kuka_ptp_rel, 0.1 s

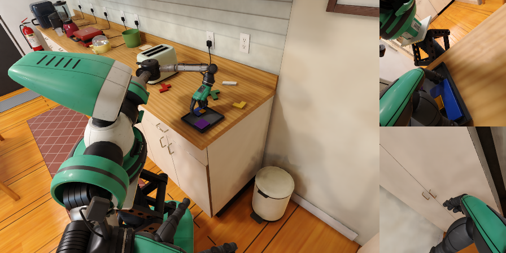R joints 24 44 54 141 -106 104 -87, 361 -350 330, 65 68 -36, 69 -72 -12, 96, tips 15 -12 123, 21 106 124, 4 106 125, -13 107 122, -28 104 102. L joints 70 85 -65 96 118 -109 -122, 338 418 32, 1 0 -100, 74 68 0, 92, tips 15 5 124, 24 -103 125, 6 -103 125, -10 -43 56, -22 -42 51. Torso joints 249. Base. Camera 380 -525 737, -9 75 -66, 99 2 -11

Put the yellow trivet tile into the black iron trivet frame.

L: GRIP(96.0)
L: SET_middle({middle_x -0.3, middle_y 0.9, middle_z 0.0})
L: SET_ring({ring_x 0.0, ring_y 1.0, ring_z 2.3})
L: SET_little({little_x 0.5, little_y 0.6, little_z 1.8})
